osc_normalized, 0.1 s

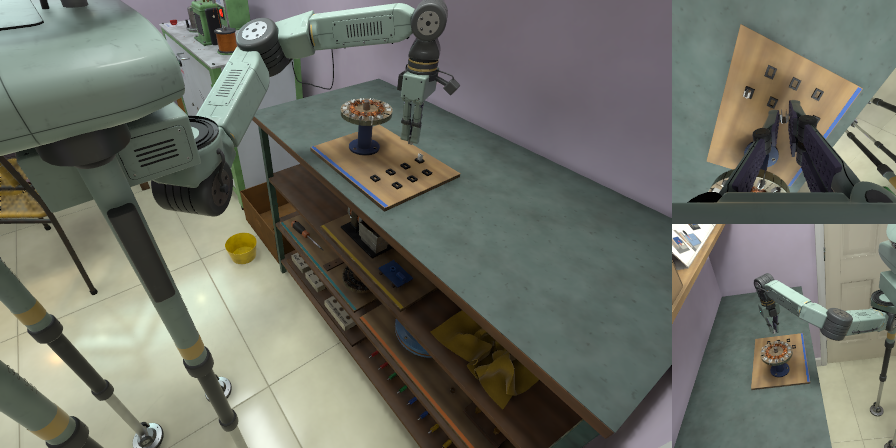R 736 -75 128, 0 0 -100, -93 -36 0, 12. Base. Camera 103 -601 545, 45 59 -67, 80 -60 0

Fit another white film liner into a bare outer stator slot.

[0.021, 0.067, 0.048, -0.003, 0.000, 0.158, 0.85, 0.000, 0.000, 0.000]
